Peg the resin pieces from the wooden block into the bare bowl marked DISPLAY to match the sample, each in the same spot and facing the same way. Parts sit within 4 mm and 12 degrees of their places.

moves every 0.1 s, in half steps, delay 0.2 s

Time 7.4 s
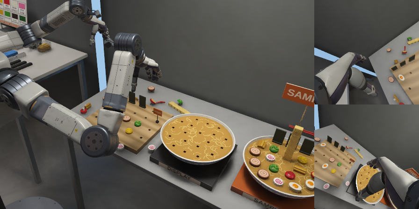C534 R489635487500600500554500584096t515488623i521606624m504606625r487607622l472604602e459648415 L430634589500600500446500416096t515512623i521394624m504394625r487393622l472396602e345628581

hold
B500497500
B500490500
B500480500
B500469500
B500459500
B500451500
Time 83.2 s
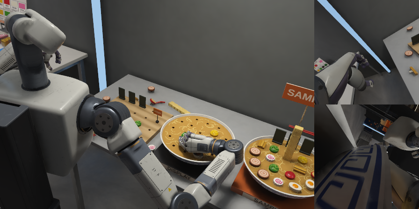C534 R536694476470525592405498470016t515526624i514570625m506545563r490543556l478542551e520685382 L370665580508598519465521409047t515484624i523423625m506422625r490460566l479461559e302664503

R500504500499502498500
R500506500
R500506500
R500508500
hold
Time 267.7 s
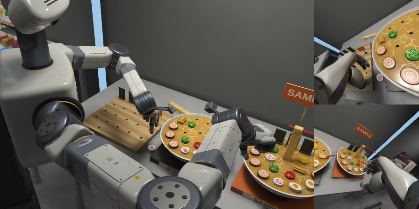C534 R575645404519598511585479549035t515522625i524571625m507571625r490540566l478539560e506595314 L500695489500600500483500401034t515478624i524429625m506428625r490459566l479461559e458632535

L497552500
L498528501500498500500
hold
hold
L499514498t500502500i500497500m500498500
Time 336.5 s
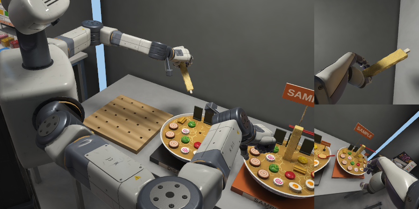C534 R575645404518598511585479549035t515522625i524572625m507571625r490540566l478539560e506595314 L535650558513574566405529486024t514473624i524434626m507434625r490457556l478459551e430613557

L518502421531520503500e542500482
L518504421534520503500e546498478
L518504421534518503500e548504474
Re500500500 L518504421531518503500e547504475
L518508421531520503500e547500472
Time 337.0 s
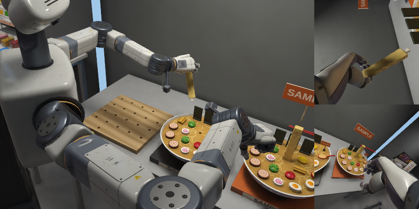C534 R575645404519598511585479549035t515522625i524571625m507571625r490540566l478539560e506595314 L540647538524551582404526512024t514473624i524434626m507434625r490457556l478459551e440613552

L518510418534520503500
L520510417533520502500
L520518411533520502500t504476492
L521524408533520502500e558510448
L523528404532520505500e558506445
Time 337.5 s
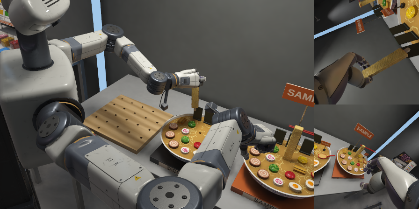C534 R575645404518598511585479549035t515522625i524572625m507571625r490540566l478539560e506595314 L545648517538526588408516535024t514473624i524434626m507434625r490457556l478459551e453614544

L522532410531518503500e553512444
L518538418527516501500e547520444
L511540447517510502500
L505540478
L500528497
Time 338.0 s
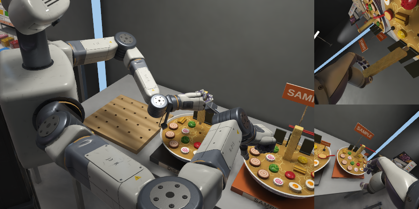C534 R575645404519598511585479549035t515522625i524572625m507571625r490540566l478539560e506595314 L551655494553503585415502553024t515473624i524434626m507434625r490457556l478459551e467618530

L498510501500502500500
hold
hold
hold
L500506497
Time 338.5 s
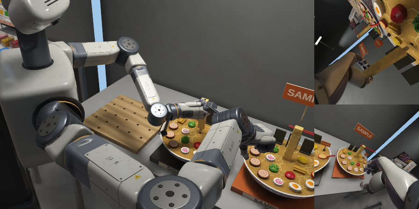C534 R575645404519598511585479549035t515522625i524571625m507571625r490540566l478539560e506595314 L552661491555500584416500555024t515473624i524434626m507434625r490457556l478459551e469621527

L498510494t502476493
L498508494
hold
hold
L500500500
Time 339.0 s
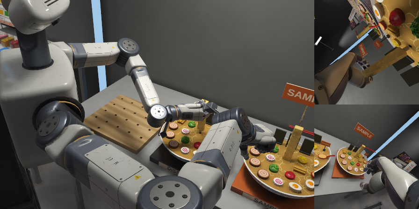C534 R575645404518598511585479549035t515522625i524572625m507571625r490540566l478539560e506595314 L552662490555500584416500555025t515474625i524434626m507434625r490457556l478459551e469622526

hold
L500502500
L500504500
L500506500
L500506500
L500506500
L500506500
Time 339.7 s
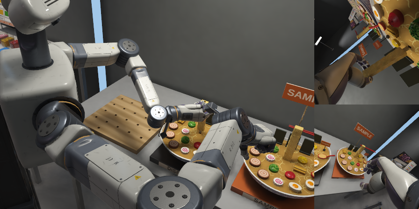C534 R575645404519598511585479549035t515522625i524572625m507571625r490540566l478539560e506595314 L552663490555500584416500555025t515474625i524434626m507434625r490457556l478459551e469623526

L500506500
L500504500
L500504500
Lt501476492
hold
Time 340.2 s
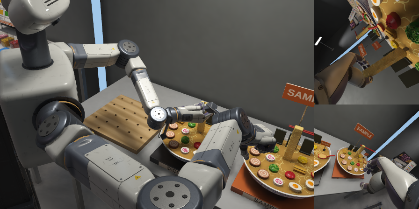C534 R575645404519598511585479549035t515522625i524571625m507571625r490540566l478539560e506595314 L552664490555500584416500555025t515474625i524434626m507434625r490457556l478459551e469624526

hold
L500502500
L500506500
L500508500
L501510502498502501500
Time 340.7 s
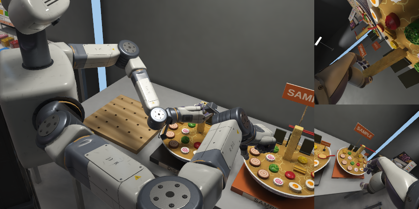C534 R575645404519598511585479549035t515522625i524571625m507571625r490540566l478539560e506595314 L552665490555500584416500555024t515473625i524434626m507434625r490457556l478459551e469624526

L501510502
L501510502
L500508500
L500504500
hold
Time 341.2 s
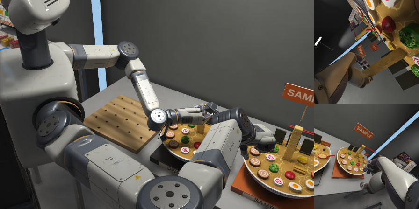C534 R575645404519598511585479549035t515522625i524572625m507571625r490540566l478539560e506595314 L552668490555501583417500555024t514473625i524434626m507434625r490457556l478459551e469626526

hold
Lt502482495i499510497m499509497
Lt501494499i500503499m500503499
Lt500501500i500499500m500499500
Lt500503500i500497500m500497500
Lt500504500i500495500m500495500
Lt501505500i500494500m500493500r500502504l500500503
Lt501503500i500496500m500496500l500501503
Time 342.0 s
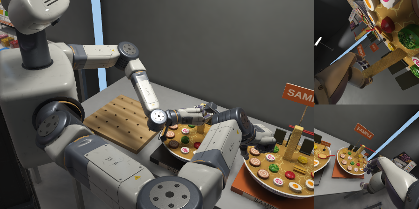C534 R575645404519598511585479549035t515522625i524571625m507571625r490540566l478539560e506595314 L552668490555501583417500555029t514476625i524432626m506432625r490457556l478459551e469626526

Lr500502507l501502506
Ll500501504
Lt500499500r500500503l500500503
L499500498r500500502l500500502
L491496486r500500502
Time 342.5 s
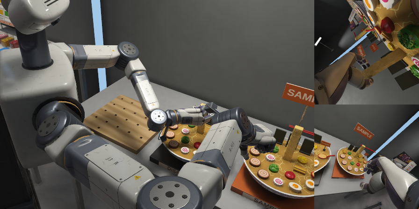C534 R575645404519598511585479549035t515522625i524572625m507571625r490540566l478539560e506595314 L552668490555501583417500555038t515480625i524427626m506427625r490459562l478460556e469626526

L482494471r500500502e508496491
L471494464498500504500r500500502l501500501e508494491
L463494471500498510500
L461500496502494519500r500501501
L461506524503492529500l500501501
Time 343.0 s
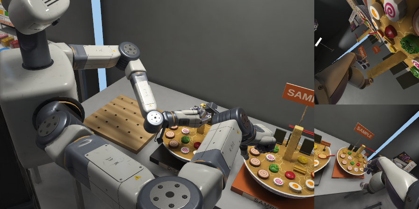C534 R575645404519598511585479549035t515522625i524572625m507571625r490540566l478539560e506595314 L548667485555503583417498555037t515479625i524427626m506427625r490459565l479460559e470626524

L459508541503490536500
L459510544505490537500e481474531
L459512544505490537500e481468531
L460512543505492537500
L456514541502492537500
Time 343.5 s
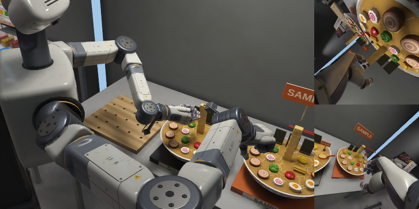C534 R575645404518598511585479549035t515522625i524572625m507571625r490540566l478539560e506595314 L537669492547514587417473549037t515479625i524427626m506427625r490460566l479461560e466622530

L453516541500492538500
L450518540500496538500
L448520537500498538500
L444522533498500538500
L442524530496502539500e467484529
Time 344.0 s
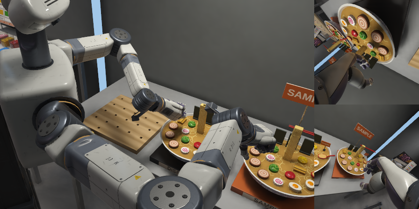C534 R575645404519598511585479549035t515522625i524572625m507571625r490540566l478539560e506594314 L524674503536526590429445544037t515479625i524427626m506427625r490460566l479461560e460616538

L439526529495502538500e467484527
L439526529495502538500e466484528
L436526526495504538500
L435526525492506538500
L432524522491508536500
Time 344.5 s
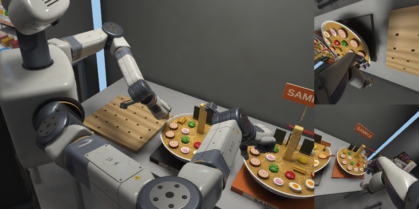C534 R575645404518598511585479549035t515522625i524572625m507571625r490540566l478539560e506595314 L508681511526540588453426548037t515479625i524427626m506427625r490460566l479461560e451612545

L430522521488510536500
L430522518487512534500
L429522517485512533500
L427520515482512532500
L426518514482514532500e446490523
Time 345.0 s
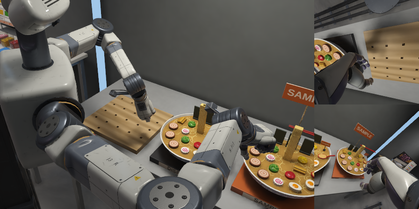C534 R575645404519598511585479549035t515522625i524571625m507571625r490540566l478539560e506595314 L489688516519555581483421558037t515479625i524427626m506427625r490460566l479461560e439610553

L428518512480516529500
L426516511479516528500
L425514509477516526500
L425512507476518525500
L424512505474518521500
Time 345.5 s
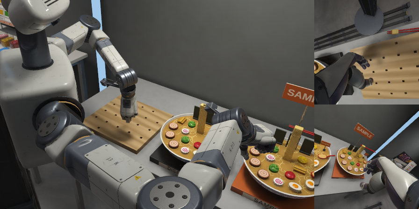C534 R575645404518598511585479549035t515522625i524572625m507571625r490540566l478539560e506595314 L470693518512573568512431572037t515479625i524427626m506427625r490460566l479461560e423609559

L426512504474518519500
L429510501473520517500
L430508500471520516500
L433508500469520512500
L436508498469520510500
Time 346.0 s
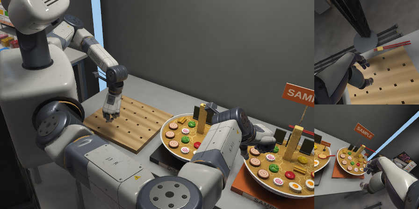C534 R575645404519598511585479549035t515522625i524571625m507571625r490540566l478539560e506595314 L450696518508588546536454581037t515479625i524427626m506427625r490460566l479461560e404610562

L441512497469520507500
L444516494470522504500
L447520492467522501500
L450522492469520500500
L454526491469520497500
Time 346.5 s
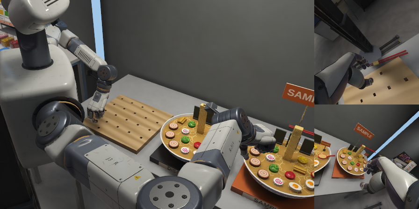C534 R575645404519598511585479549035t515522625i524571625m507571625r490540566l478539560e506595314 L434700516509598518554480582037t515479625i524427626m506427625r490460566l479461560e384612560

L458532490471520496500
L474538493480514498500
L486540496489508499500
L496528498
hold
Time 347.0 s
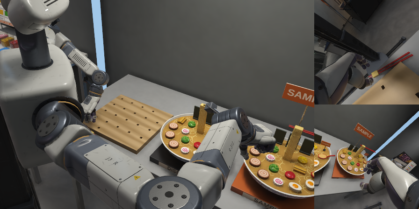C534 R575645404519598511585479549035t515522625i524571625m507571625r490540566l478539560e506595314 L424708513512599493566497575037t515479625i524427626m506427625r490460566l479461560e376613558

hold
hold
Lt500495500i500505500m500505500
L500500500498500501500
Lt500498500i500502500m500502500
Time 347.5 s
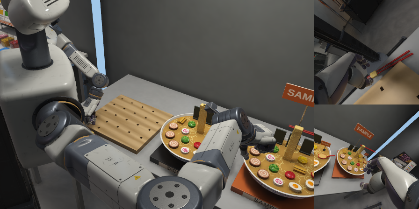C534 R575645404519598511585479549035t515522625i524571625m507571625r490540566l478539560e506595314 L424711513512599492567498574037t515479625i524427626m506427625r490460566l479461560e378614558

Lt501493498i500503499m500503499r500500499l500500499
L502508499t500499500i500501500m500501500r500499500l500499500
L503524497499500498500m500502500r500499500
L503534497r500500501
L503534497l501500500
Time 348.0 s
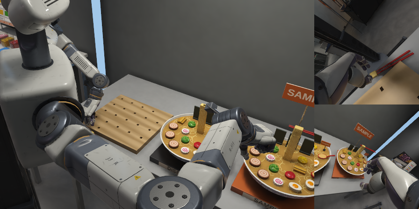C534 R575645404519598511585479549035t515522625i524572625m507571625r490540566l478539560e506595314 L424712513512599491567499574025t515472624i524433625m506432625r490460566l478461559e379614559

L503532497e513516503
L502528499
L500520500
L502508499
hold
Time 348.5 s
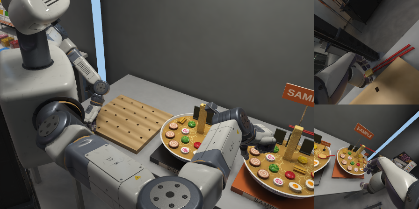C534 R575645404519598511585479549035t515522625i524572625m507571625r490540566l478539560e506595314 L425720512512599491567499574026t515474625i524432626m506433625r490460567l479461560e384618560

L500500500
hold
Lt500494500i500506500m500505500
hold
Lt500494500i500506500m500505500
Lt500498500i500502500m500501500
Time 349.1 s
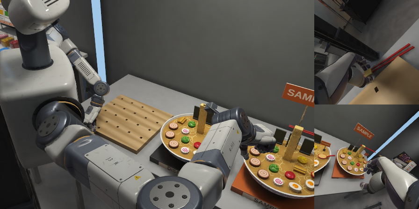C534 R575645404519598511585479549035t515522625i524572625m507571625r490540566l478539560e506595314 L425721512512599491567499574021t515471625i524435626m506435625r490460567l479461559e385619560

Lt501490497i499505498m500504498r500500498l500500499
Lt502481494i498509497m500507497r500500497l500500497
Lt502475491i498512496m499511495
Lt502477491r500500497
Lt502477491i498513496m499511495r500500497l501500498
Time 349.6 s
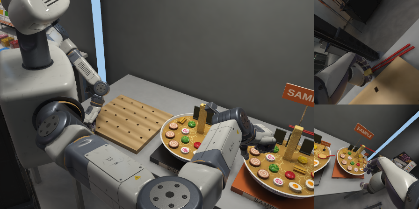C534 R575645404519598511585479549035t515522625i524571625m507571625r490540566l478539560e506595314 L425721512512599491567499574016t515468625i524437625m507437625r490460564l479461558e385619560

Ll501499498
Lr500500497l501499498
Lr500500497l500500498
hold
Lr500499497l500500498
hold
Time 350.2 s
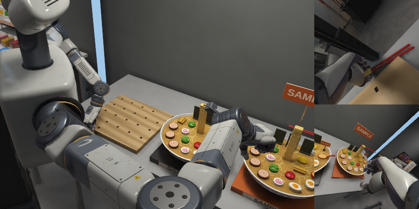C534 R575645404519598511585479549035t515522625i524572625m507571625r490540566l478539560e506595314 L425721512512599491567499574016t515468624i524438626m506437625r490460560l479460554e385619560

hold
L502480499500498500500r499499499l500499499
L504460499500496500500
L513444497500484500500
L523442497498472501500r500499499l500499499
L530440496497466503500
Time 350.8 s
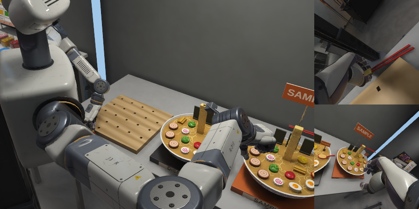C534 R575645404518598511585479549035t515522625i524572625m507571625r490540566l478539560e506595314 L425718512512599491566499575015t515468624i524438626m506437625r490459557l479459552e382617559

L535438495498462504500
L535438495498460504500
L533438493498460501500
L533438493498462501500
L533438493497462503500
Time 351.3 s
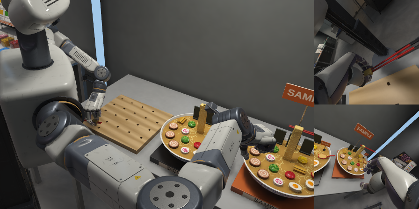C534 R575645404518598511585479549035t515522625i524571625m507571625r490540566l478539560e506595314 L433701511512599493540501592015t515468624i524438626m506437625r490458556l478458551e374613557

L535438495498460504500
L535438495498460504500
L535438495498460501500
L535438495498460501500
L533438493497462503500
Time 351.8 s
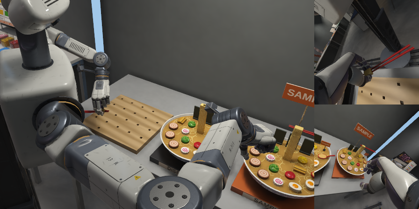C534 R575645404519598511585479549035t515522625i524571625m507571625r490540566l478539560e506595314 L442684510512599497505503600015t515468624i524438626m506437625r490458556l478458551e367611555

L535438495497462503500
L536438494497460503500
L536440494500460503500
L535442495500462503500
L535446495497462503500
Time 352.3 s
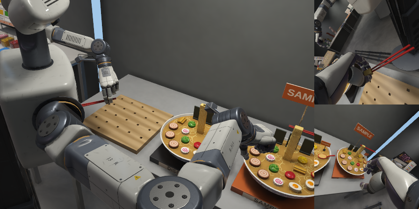C534 R575645404519598511585479549035t515522625i524571625m507571625r490540566l478539560e506595314 L451668508510599499469505595015t515468624i524438626m506437625r490458556l478458551e364610553

L536450494497460503500
L536456494497460503500
L539460494498460501500
L539466494500460503500
L539470494498460504500
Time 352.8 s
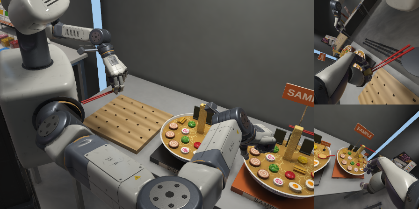C534 R575645404519598511585479549035t515522625i524572625m507571625r490540566l478539560e506595314 L460654507508600500438505578015t515468624i524438626m506437625r490458556l478458551e367609555

L541474493497460503500
L541480493498460501500e541488513
L541484493498460501500e547484511
L541488493497462503500
L542492494498460504500
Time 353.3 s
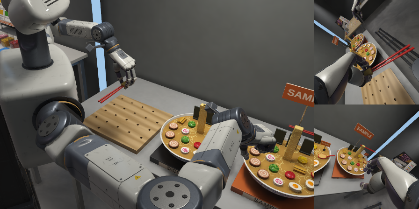C534 R575645404519598511585479549035t515522625i524571625m507571625r490540566l478539560e506594314 L470646505505600501414504551015t515468624i524438626m506437625r490458556l478458551e377607558

L543496493498460504500
L543498493498460501500
L545498492498460501500
L548500492500460503500
L552500491500460503500e587480499
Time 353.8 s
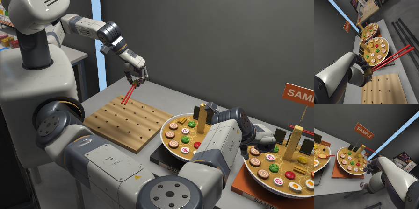C534 R575645404519598511585479549035t515522625i524572625m507571625r490540566l478539560e506594314 L481644503502600500402502518015t515468624i524438626m506437625r490458556l478458551e393603561

L556500490498462501500e585476493
L565500491498460501500
L571500489500460500500
L580500487500460500500
L584502486500460500500
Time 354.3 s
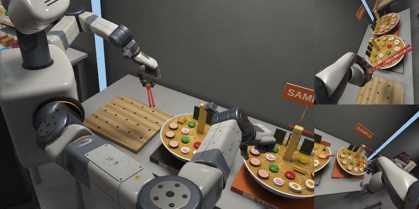C534 R575645404518598510585479549035t515522625i524571625m507571625r490540566l478539560e506595314 L495644501500600499402500483015t515468624i524438626m506437625r490458556l478458551e415599560

L587502486500460500500
L591502485502460499500
L595502484502460499500e600488439
L600504483502462499500e595490433
L604504482502462499500e593496424
